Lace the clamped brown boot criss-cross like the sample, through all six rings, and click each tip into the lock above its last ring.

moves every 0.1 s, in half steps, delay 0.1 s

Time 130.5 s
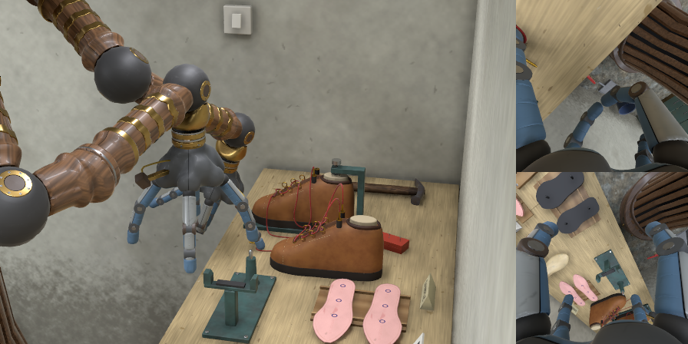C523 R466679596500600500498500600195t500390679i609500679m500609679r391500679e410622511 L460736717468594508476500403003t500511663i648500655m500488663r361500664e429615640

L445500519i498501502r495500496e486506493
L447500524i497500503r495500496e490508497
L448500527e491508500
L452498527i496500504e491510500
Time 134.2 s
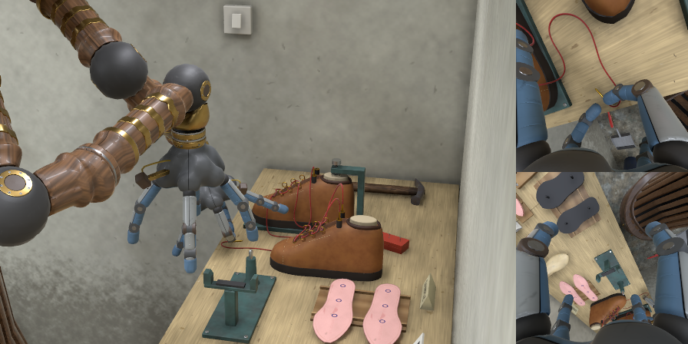C523 R467679597500600500498500600195t500390679i609500679m500609679r391500679e410622511 L482744718534594504511500401013t500516663i645500659m500484663r356500659e430612639

hold
L499500502500500500500
hold
hold
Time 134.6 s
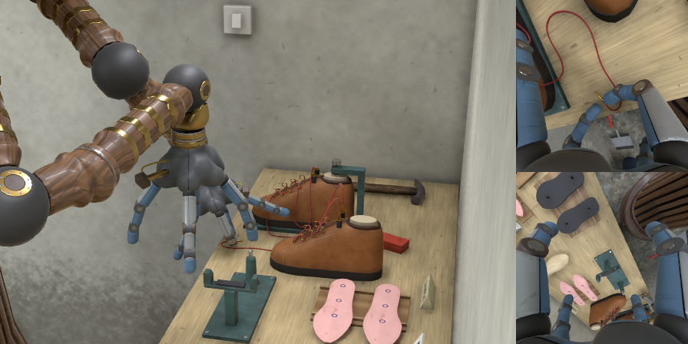C523 R466679596500600500498500600195t500390679i609500679m500609679r391500679e410622511 L482745718534594504512500401013t500516663i645500659m500484663r356500659e431612640

L499502502
L497508501
L497510501
L499508502
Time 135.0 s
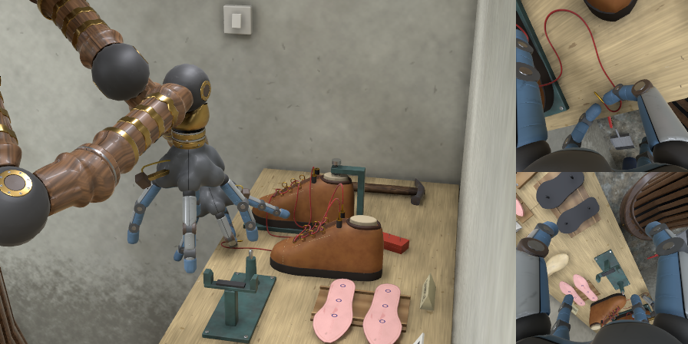C523 R466679597500600500498500600195t500390679i609500679m500609679r391500679e410622511 L482746718534594504512500401012t500516663i645500659m500484663r356500659e431613640

L498504504
L496504503
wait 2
Lt500496501m500504501r498500498
hold
Lt500496501m500504501
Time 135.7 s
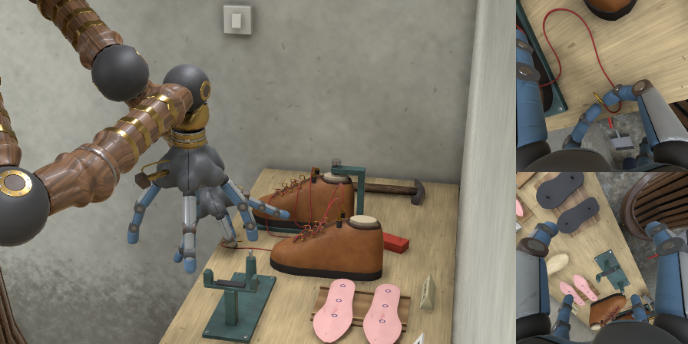C523 R466679596500600500498500600195t500390679i609500679m500609679r391500679e410622511 L482747718534594504512500401008t500513662i645500659m500486662r356500660e431614640

Lt500496501m499504501
Lt500496501m499504501
Lt500496501m499504501
Lt500499500i501500499m499502499
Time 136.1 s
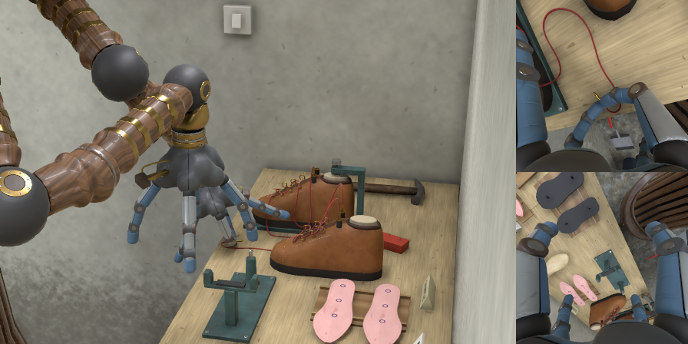C523 R466679596500600500498500600195t500390679i609500679m500609679r391500679e410622511 L482747718534594504512500401000t500508662i645500659m501491663r357500660e431613640

Lt500498498i499500501m499505496r500500499
Lt500496496i494500505m499508493r504500504
Lt500495496i491500507m499509493r508500506
Li491500507r508500506
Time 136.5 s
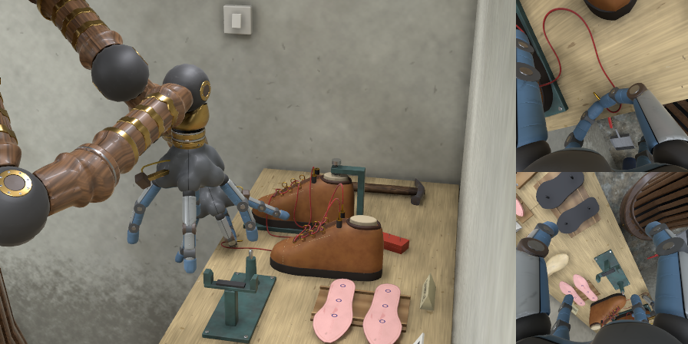C523 R466679597500600500498500600195t500390679i609500679m500609679r391500679e410622511 L482747718534594504512500401000t500508662i641500662m501491662r360500663e431614640

Li492500506r508500506
Li492500505r508500505
Li492500505r507500504
Li492500505r504500502
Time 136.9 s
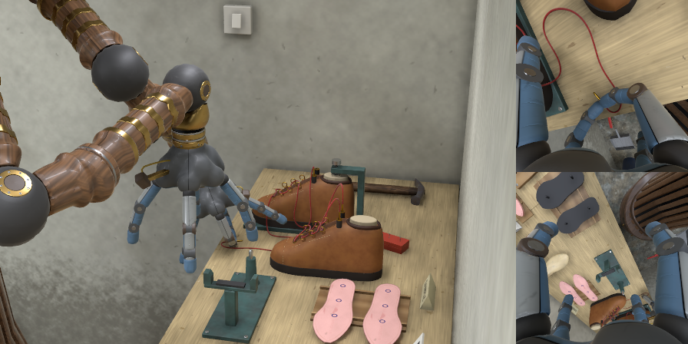C523 R466679596500600500498500600195t500390679i609500679m500609679r391500679e410622511 L482747718534594504512500401000t500508662i631500670m501491662r371500671e431614640

L498490504t500492494i493500504m499513490r505500503
L496466503498498499500t500490492i494500503m499516487r506500503
L500444504496490500500t500491493m499514489r506500503e509464487
L504436509491482500500t500492494i495500502m499513490r505500502e510464489
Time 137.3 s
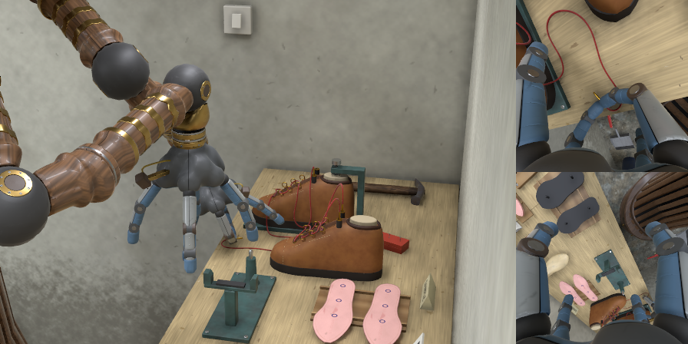C523 R467679597500600500498500600195t500390679i609500679m500609679r391500679e410622511 L482742718534594504513499401000t500508662i622500674m501491662r377500674e431609638

L507438513487476500500t500491493i495500502m499515488r505500502e529454501
L510438514486472502500t500490492i495500502m499516487r505500502
L512438515484470501500t500490491m499517486
L512438515484470501500e551432520
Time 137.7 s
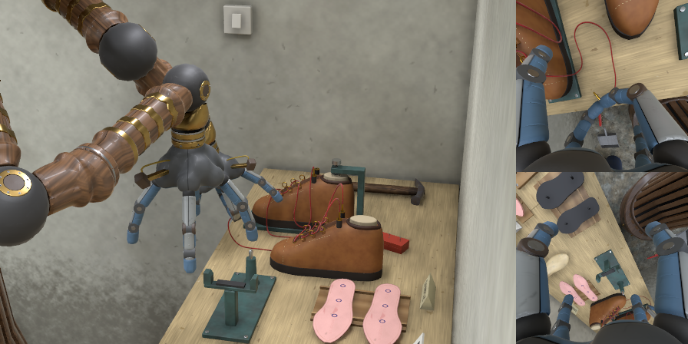C523 R466679596500600500498500600195t500390679i609500679m500609679r391500679e410622511 L484727720533594501533490406000t500508662i617500676m501491663r383500676e440596640

L514442516484470501500e534450513
L516446517485470499500e528458515
L520460522486470497500e537462528
L527478530485472494500
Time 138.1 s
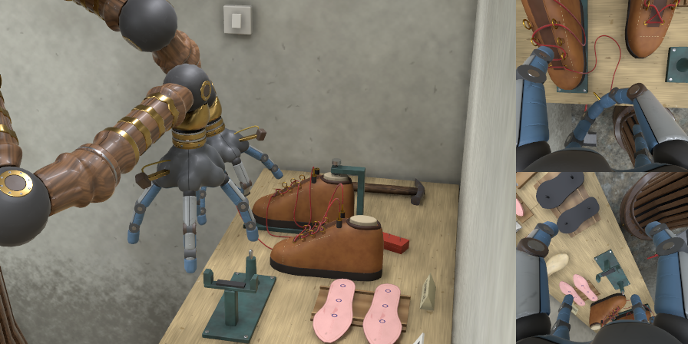C523 R466678596500600500498500600195t500390679i609500679m500609679r391500679e410622511 L488715723534594498554479418000t500508662i616500677m501491663r384500677e448586645

L533492535485472494500
L537498537486470493500e538492544
L537500537487470491500e522512532
L532500537487470491500e520514531
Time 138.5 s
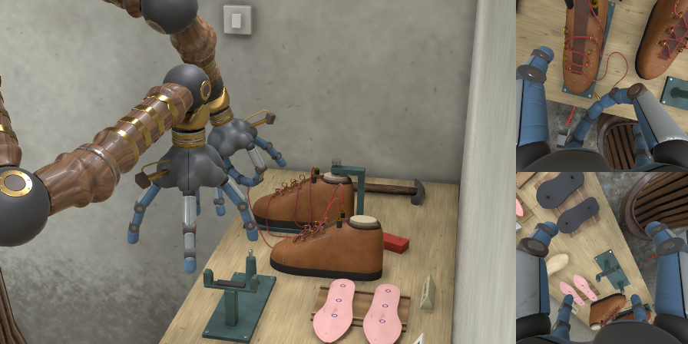C523 R467679597500600500498500600195t500390679i609500679m500609679r391500679e410622511 L496713731539592496569467436000t500508662i616500677m501491663r384500677e456585654

L533500535487470491500e521512533
L536500535487470491500e515516528
L533506531488474494500e512518524
L529514526491480495500
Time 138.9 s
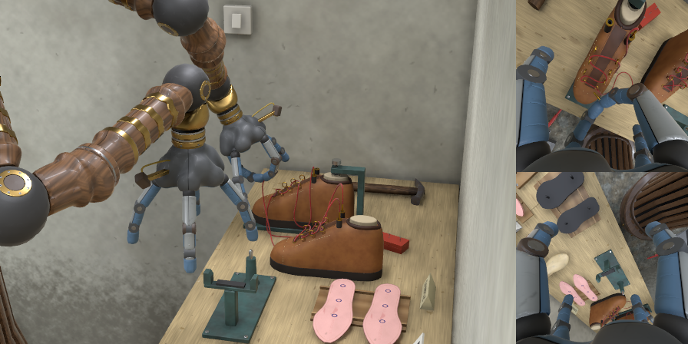C523 R466678596500600500498500600195t500390679i609500679m500609679r391500679e410622511 L505714738545589496580457457000t500508662i616500677m501491663r384500677e460588661

L527522518496488495500
L523530512e502528514
L514526507e492536503
L504512502t500490492i499500501m499516487
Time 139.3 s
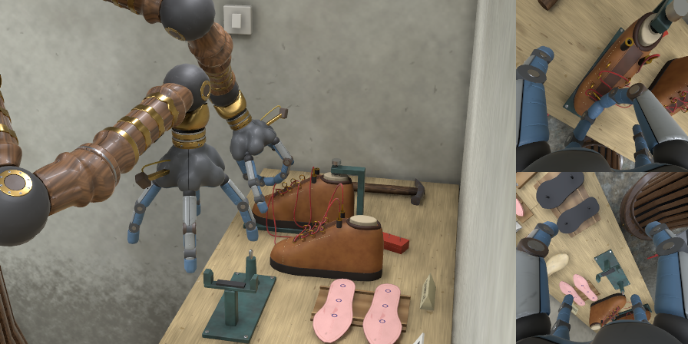C523 R467679597500600500498500600195t500390679i609500679m500609679r391500679e410622510 L511720742547588497582455465000t500508662i616500677m501491663r384500677e461593665

Lt500491493m500514489
Lt500495496i498500501m500509493r502500501
Lm500508494r501500501
Li499500500
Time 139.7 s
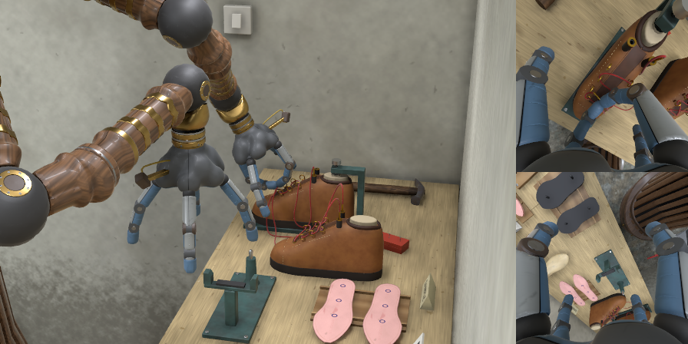C523 R466679596500600500498500600195t500390679i609500679m500609679r391500679e410622510 L511720742548588497582455464000t500508662i615500678m501491663r385500677e460594664

L498500504501498498500i501500500
L503500508505490496500
L506502510510482494500
L507502513514478494500m499509493r500500499
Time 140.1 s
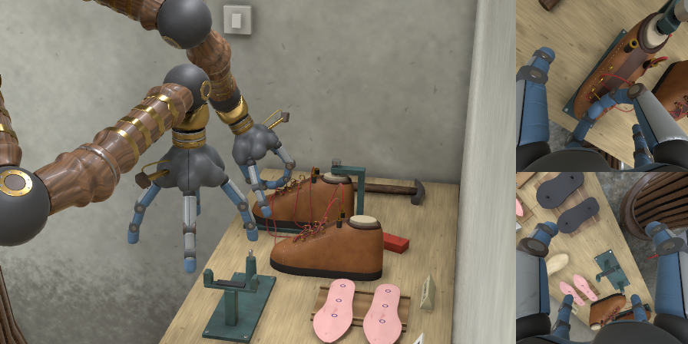C523 R467679597500600500498500600195t500390679i609500679m500609679r391500679e410622511 L512720743549587502583454468000t500508662i616500677m501491663r385500678e459594662

L505502512516478495500t500494495m499511492
L504502513519478494500t500493494i500500499m499513490r499500499
L504502513517478493500t500491493m500514489
L503500508511484497500t500490492m500516487
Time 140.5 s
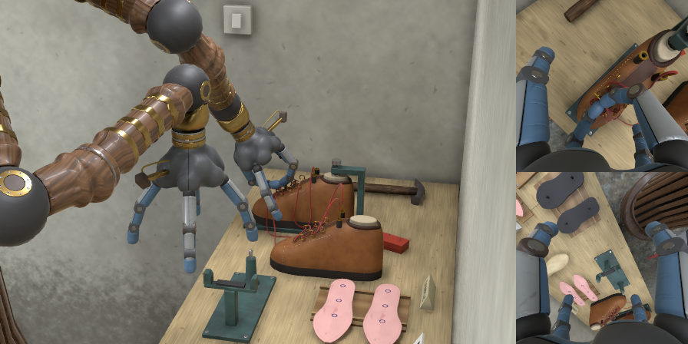C523 R466679596500600500498500600195t500390679i609500679m500609679r391500679e410622511 L514721746551583521585454476000t500508663i615500677m501492663r385500677e454596655

L500500504t500489491m500517485
Lt500491492m500515487
Lt500490491m500517486
Lt500492493m500514489
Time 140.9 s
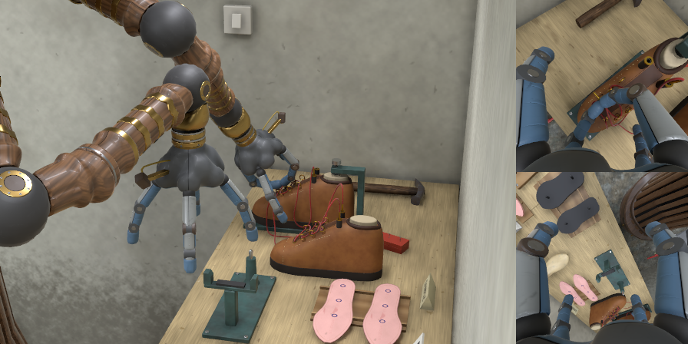C523 R466679596500600500498500600195t500390679i609500679m500609679r391500679e410622511 L514721747551582526586454479000t500508663i615500677m501491663r384500677e453596654

Lt500497498m500505497
Lt500501500m500499500
Lt500502500
Lt500503500i502500499m500497500r498500499
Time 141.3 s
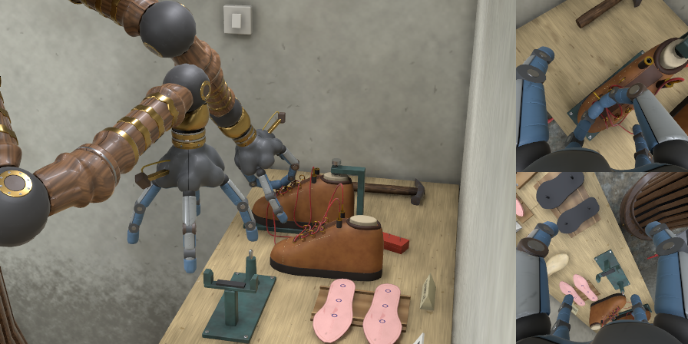C523 R466679596500600500498500600195t500390679i609500679m500609679r391500679e410622511 L514721747551582526586454479000t500509663i615500677m500491662r384500677e453596654

Lt500507500i514500493m500492500r485500492
Lt500507501i517500491m500491501r479500489
Lt500507501i521500488
Lt500506502i515500490m500498501r485500489
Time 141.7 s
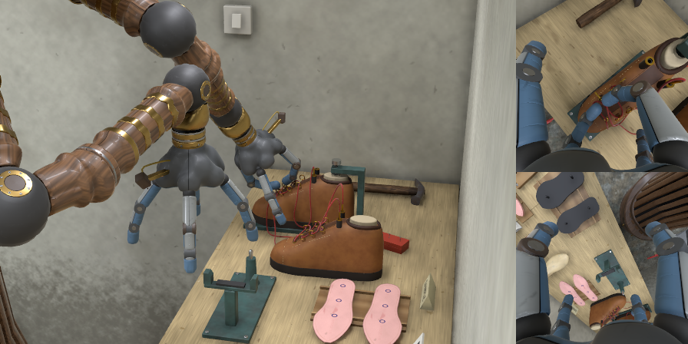C523 R466679597500600500498500600195t500390679i609500679m500609679r391500679e410622511 L514721747551582526586454479013t500516663i632500668m500483663r365500667e453596654

Lt500501500i513500490r492500493
Lt500499500i508500493m500501500r495500496
Lr496500497
L497498501497502501500
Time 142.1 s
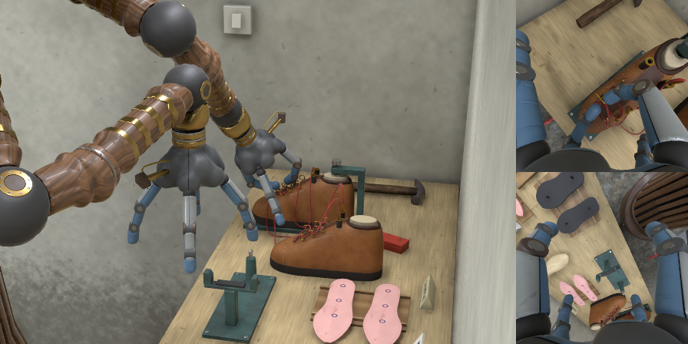C523 R467679597500600500498500600195t500390679i609500679m500609679r391500679e410622511 L514721747551582526586454479013t500517663i645500659m500484663r360500663e453596654

L494490503487506502500r495500496
L493484510479512505500r495500496
L494486520475514505500e543488561
L498492526472514506500e535512563
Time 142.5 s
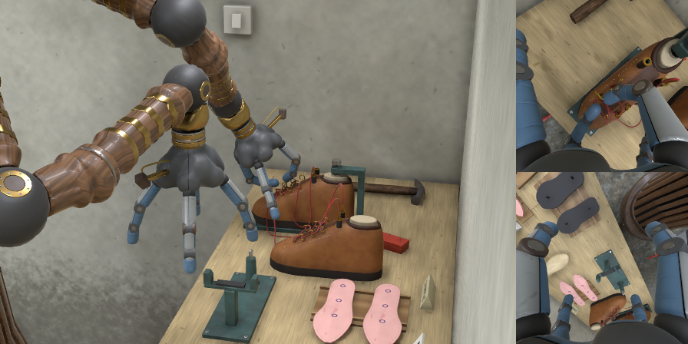C523 R466679596500600500498500600195t500390679i609500679m500609679r391500679e410622511 L513719748550586512586453478013t500516663i645500658m500484663r355500659e460592662

L500498525474512507500e535512568
L501502523479510505500e535504568
L504510513487508502500i501500500
L505516503495504502500
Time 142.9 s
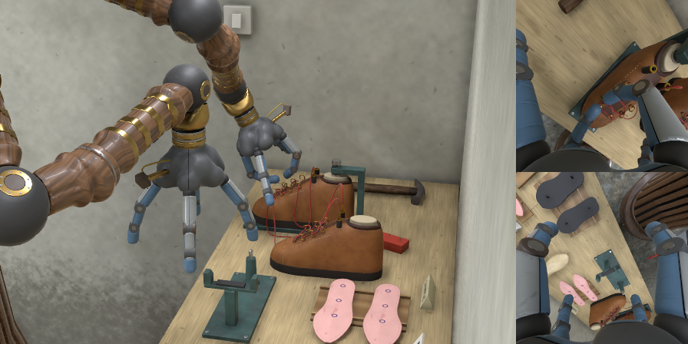C523 R467679597500600500498500600195t500390679i609500679m500609679r391500679e410622510 L514720752547588495586454479013t500516663i646500657m500484663r354500658e466594675

L505514498
L503512499
L503508499i501500499
L499502502
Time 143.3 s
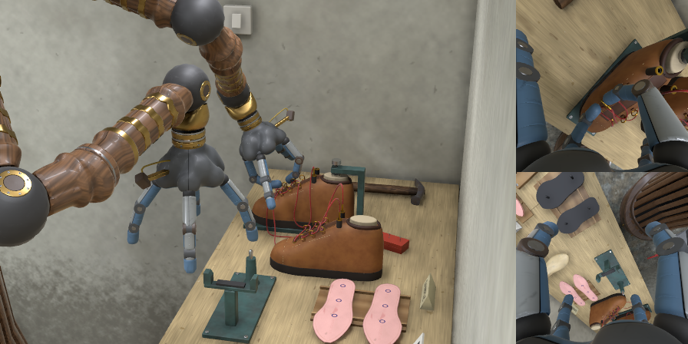C523 R466679596500600500498500600195t500390679i609500679m500609679r391500679e410622510 L516723751546589494586454478013t500516663i644500659m500484663r354500658e466596676

hold
hold
Lt500497500m500503500
Lt500495500m500505500
Lt500495500m500505500
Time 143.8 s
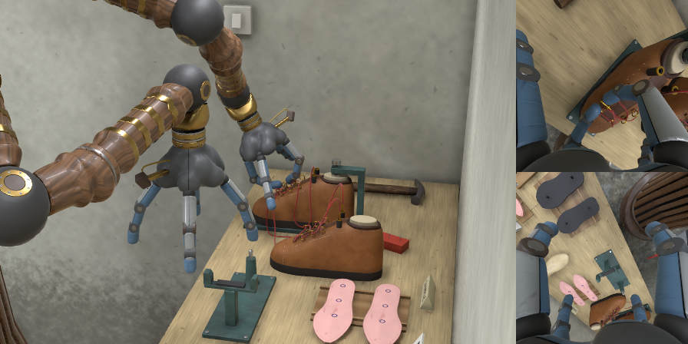C523 R466679597500600500498500600195t500390679i609500679m500609679r391500679e410622510 L515723751546589494586454478011t500515663i644500659m500485663r354500658e466596676

Lt500495500m500506500
Lt500495500m500506500
Lt500495500m500506500
Lt500498498i501500499m500504497r501500501
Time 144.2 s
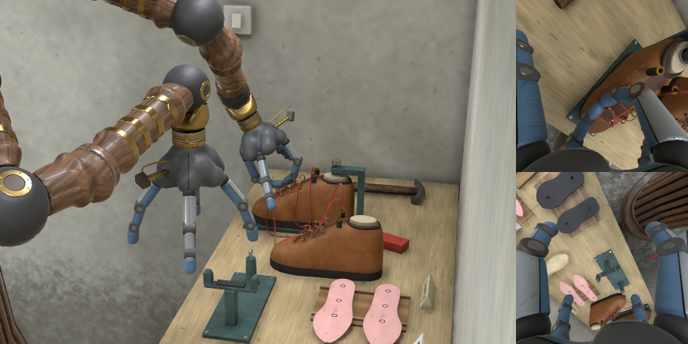C523 R466679597500600500498500600195t500390679i609500679m500609679r391500679e410622510 L515723751546589494586454478000t500508663i644500659m500491664r354500658e466596676

Lt500496496i498500502m500507494r505500504
Lt500494494i493500505m500510491r507500506
Li491500507m500509493r508500506
Li491500507r508500506
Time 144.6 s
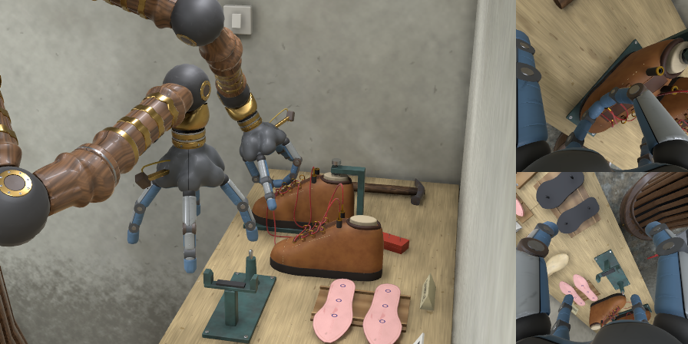C523 R466679597500600500498500600195t500390679i609500679m500609679r391500679e410622510 L515723751546589494586454478000t500508663i639500664m500492663r359500662e466596676

Lt500492494i496500503m500512491r508500506
L500498509t500487490m500519484r508500505
L502498517t500484486m500523478r508500505
L501496519i500501500r508500505
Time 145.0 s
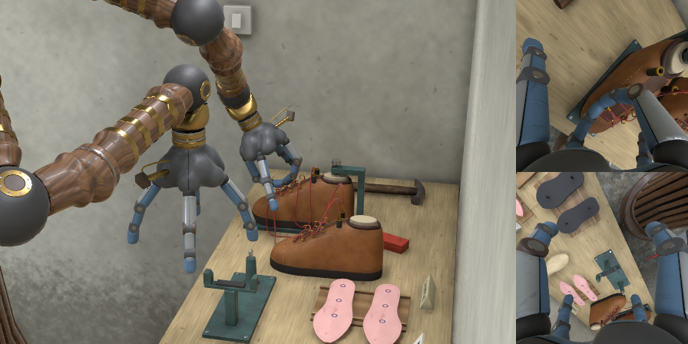C523 R466679596500600500498500600195t500390679i609500679m500609679r391500679e410622510 L516723752546589494586454478000t500508663i630500670m500492664r369500669e466596677

L500492518i499500500m500524478r508500505
L496484521502502501500r509500505
L492472523506506505500r508500504
L486462527512510511500
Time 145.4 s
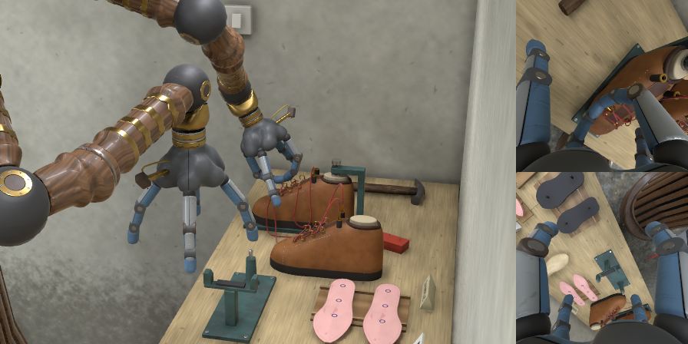C523 R467679597500600500498500600195t500390679i609500679m500609679r391500679e410622510 L516720756545589495586455477000t500507663i625500673m500492664r378500674e467595678

L480456530518514514500i505500497m500524477r505500502
L472456528519518515500
L465460524522520514500
L458468516521524511500
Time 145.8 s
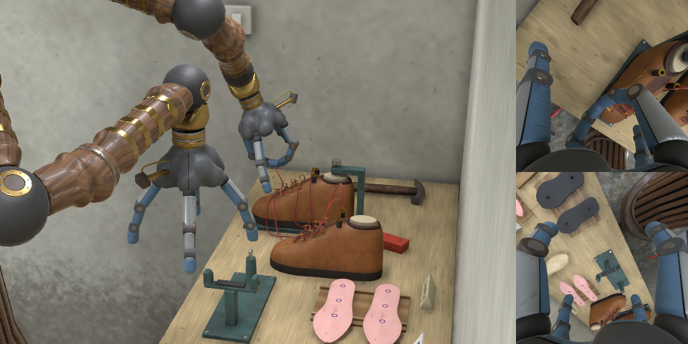C523 R466679596500600500498500600195t500390679i609500679m500609679r391500679e410622510 L511711762536593503586468461000t500507663i628500672m500492664r384500677e465593672

L450476510519528507500
L446482508519530507500e474526468
L446494508517532507500e472534472
L443518513514532507500e472552485
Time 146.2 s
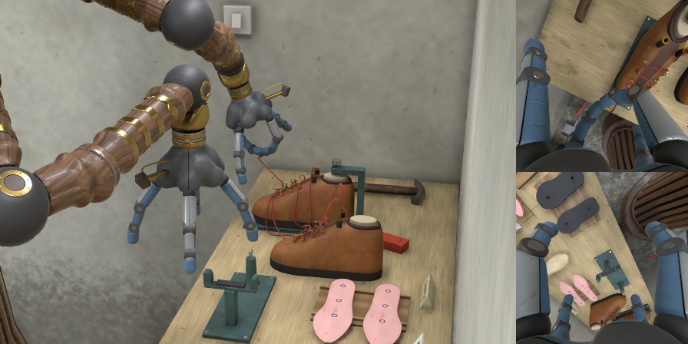C523 R466678596500600500498500600195t500390679i609500679m500609679r391500679e410622511 L500706765531595510577481439000t500507663i629500671m500492664r384500677e459598664

L438542520511532508500
L439560522509534509500
L440568525507534508500
L443572522507532508500
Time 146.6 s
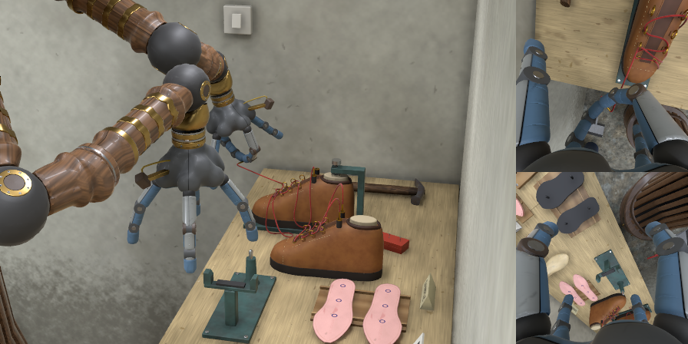C523 R466679597500600500498500600195t500390679i609500679m500609679r391500679e410622511 L486716769527596510559492419000t500507663i629500671m500492664r384500677e452616666

L455574517507530508500
L478578511505526507500
L505576507502520505500
L530560511501512503500
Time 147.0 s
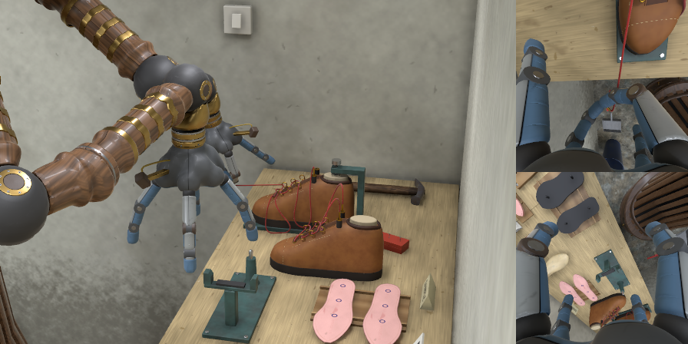C523 R466678596500600500498500600195t500390679i609500679m500609679r391500679e410622510 L479734772523597509540499408000t500507663i629500671m500492664r384500677e444631671

L549542514502506501500
L559530517
L562522519500500500500
L553514519e525494538
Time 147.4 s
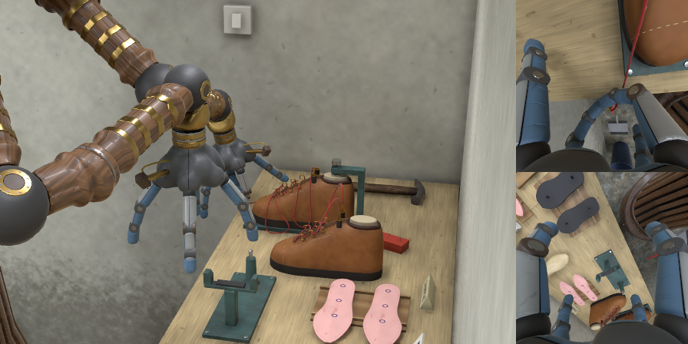C523 R467679597500600500498500600195t500390679i609500679m500609679r391500679e410622511 L491743775522597508536500407000t500507663i629500671m500492664r384500677e447633679

L545510517
L540506514
L535504511
L520502506
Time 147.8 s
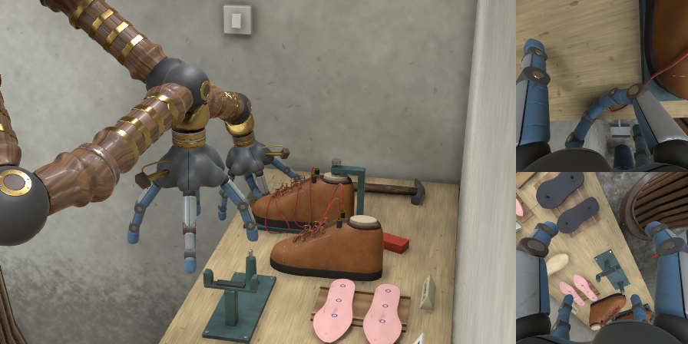C523 R467679597500600500498500600195t500390679i609500679m500609679r391500679e409622510 L501746778522597508536500407000t500507663i629500671m500492664r384500677e451632686

hold
hold
hold
hold
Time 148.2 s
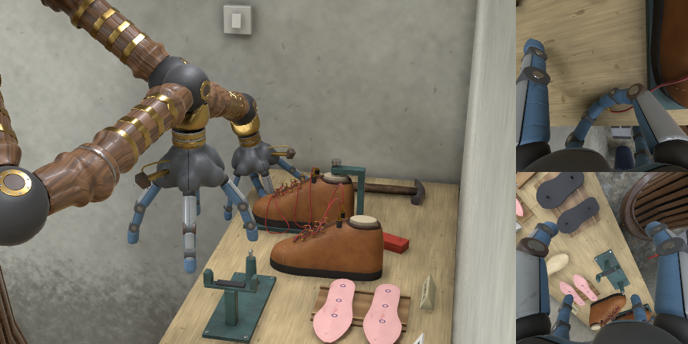C523 R466679596500600500498500600195t500390679i609500679m500609679r391500679e409622510 L503746778522597508536500407000t500507663i629500671m500492664r384500677e451632686

Lt500488490m500519484
Lt500496497m500507495
Lt500501500m500499500
Lt500502500
Lt500505500i505500496m500495500r490500495
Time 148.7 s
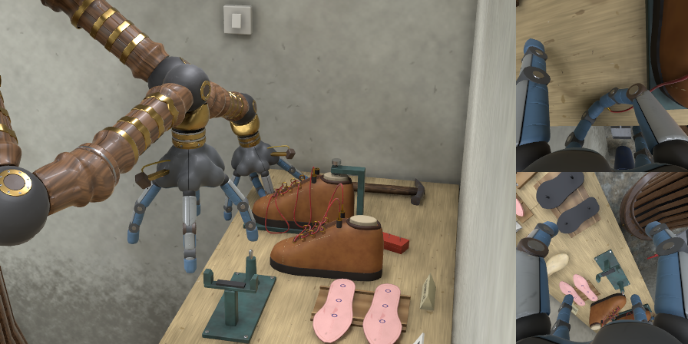C523 R467679597500600500498500600195t500390679i609500679m500609679r391500679e410622510 L503746778523597508536500407000t500509663i629500671m500491664r384500677e451632686

Lt500507499i511500492m500493499r480500489
Lt500506500r480500488
Lt500504500i508500494r482500488
Li505500496r487500490
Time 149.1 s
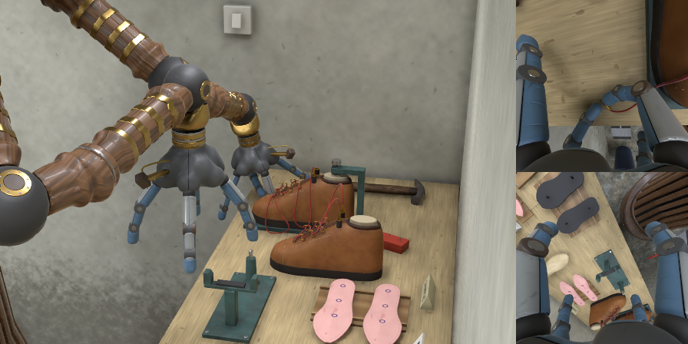C523 R466679597500600500498500600195t500390679i609500679m500609679r391500679e409622510 L503746778523597508536500407011t500515663i638500665m500485663r364500665e451632686

Li505500496r491500493
Lr495500496
Li505500496r497500498
Li505500495
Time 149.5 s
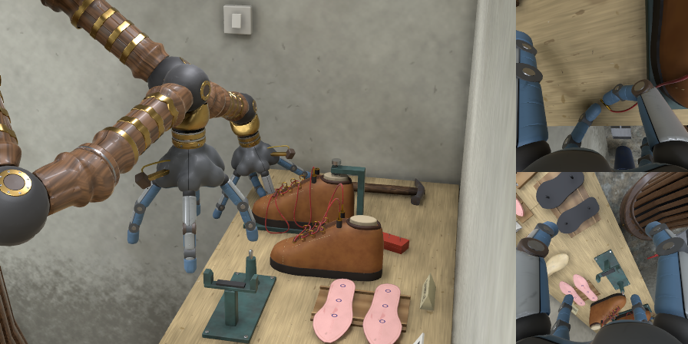C523 R466679597500600500498500600195t500390679i609500679m500609679r391500679e409622510 L503746778523597508536500407013t500516663i642500661m500484663r354500658e451632686

L493496501501500498500
L486492497503500495500i504500496
L475494492504500488500r499500499
L470500489507500483500
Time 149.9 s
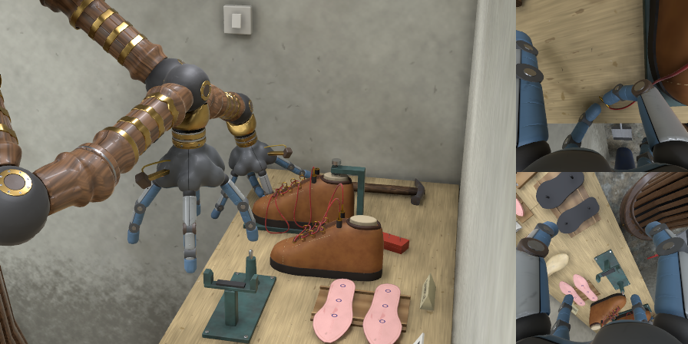C523 R467679597500600500498500600195t500390679i609500679m500609679r391500679e409622510 L501745777527596510536500407013t500516663i642500661m500484663r355500659e448633682

L478502495504500488500
Lr498500498
Li505500496
L501500503500500500500
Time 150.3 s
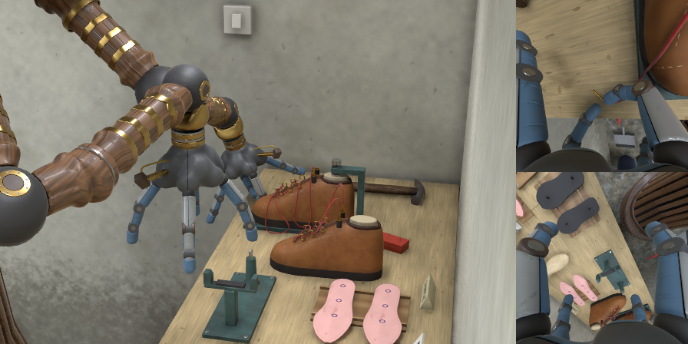C523 R466679596500600500498500600195t500390679i609500679m500609679r391500679e410622510 L498745776532594512536500407013t500516663i643500661m500484663r356500659e445635679

L499500502
L499506502500502500500i501500499
L500512504500504500500
L500510504
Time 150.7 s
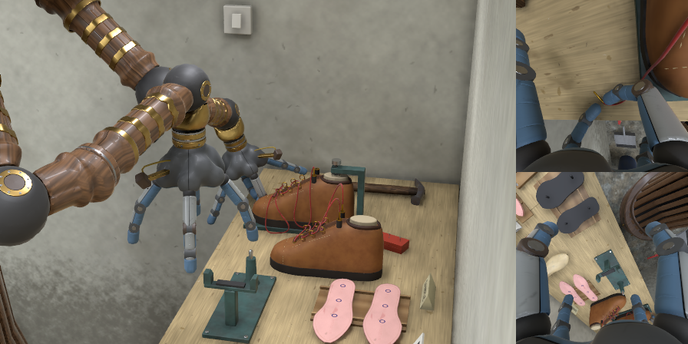C523 R466679596500600500498500600195t500390679i609500679m500609679r391500679e410622510 L499746777532594512535500406012t500516663i646500657m500484663r356500659e445636680

hold
L499504502
hold
Lt500498501m500502501r498500498
Lt500496501m500504501
hold
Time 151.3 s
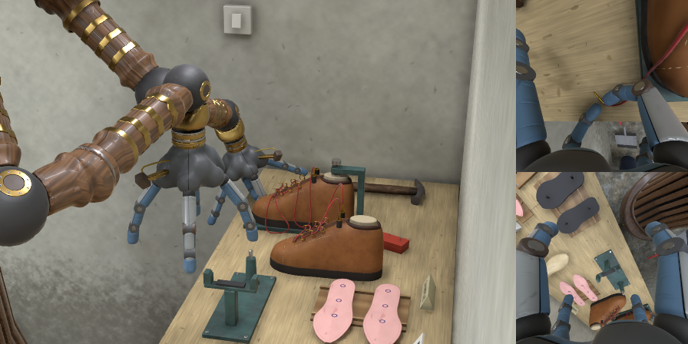C523 R466679596500600500498500600195t500390679i609500679m500609679r391500679e410622511 L499747777532594512534500406009t500514662i646500657m500486662r356500660e445636680

Lt500496501m500504501
Lt500496501m499504501
Lt500496501m499504501
Lt500501500m499500500
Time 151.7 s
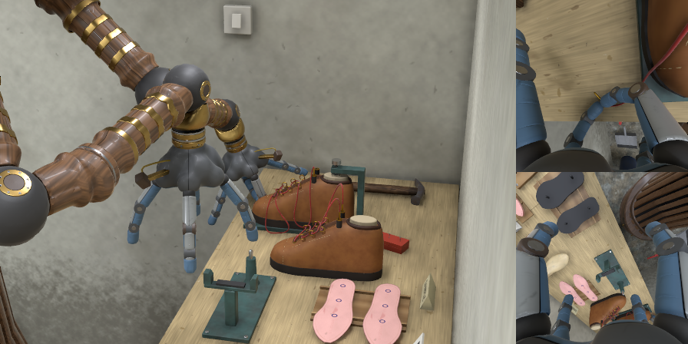C523 R466679596500600500498500600195t500390679i609500679m500609679r391500679e410622511 L499747777532594512534500406000t500508662i646500657m501491662r357500660e445636680

Lt500498498i498500502m499504497r499500499
Lt500496496i494500505m499508494r503500502
Lt500494497i493500506m499509494r507500505
Li492500506r508500506
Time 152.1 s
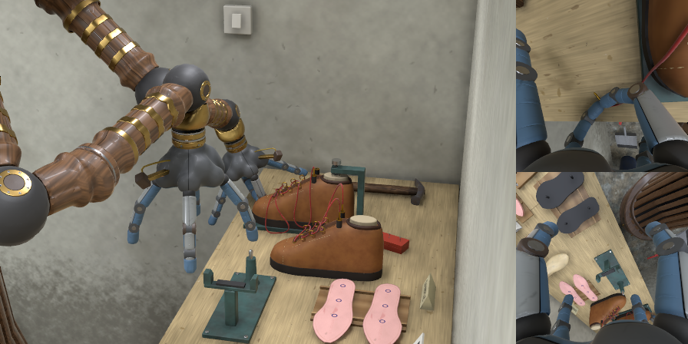C523 R466679597500600500498500600195t500390679i609500679m500609679r391500679e410622511 L499747777532594512534500406000t500509662i643500660m501492662r361500663e445636680

Li492500506r505500504
Li492500506r502500501
Li492500505
Li492500505r501500500
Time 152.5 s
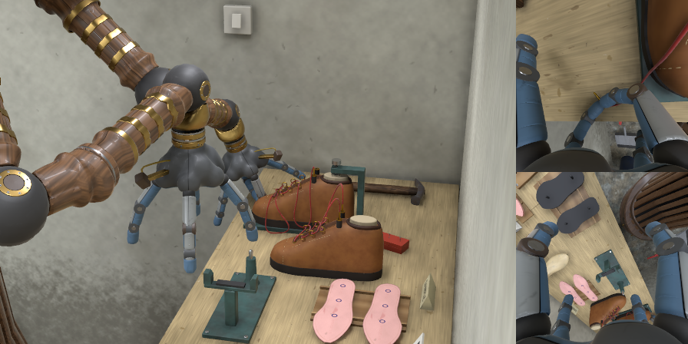C523 R466679596500600500498500600195t500390679i609500679m500609679r391500679e410622511 L499747777532594512534500406000t500508662i634500667m501491662r370500670e445636680

L499498502t500494495i492500505m499512492r504500502
L499476502500502500500t500490492i492500505m499517487r506500503
L500446500500506500500t500491493i491500505m499515488r507500504e512478486
L504422497500510500500t500494495m499510492r508500504e514472482
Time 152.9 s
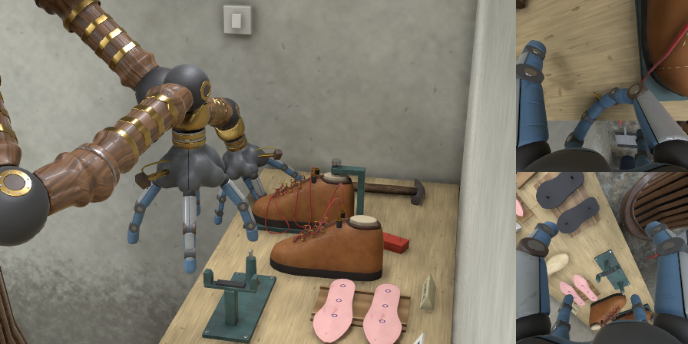C523 R467679597500600500498500600195t500390679i609500679m500609679r391500679e410622511 L499743777532594512533500406000t500508663i624500673m501492663r374500672e446634678

L509410496500516500500t500495496m499509493r507500504e515470483
L513406496500518500500t500493494i496500501m499511491
L516404495500520500500t500492494i497500501m499513490r504500502
L518402496501520503500t500491493i497500501m499514488r502500500
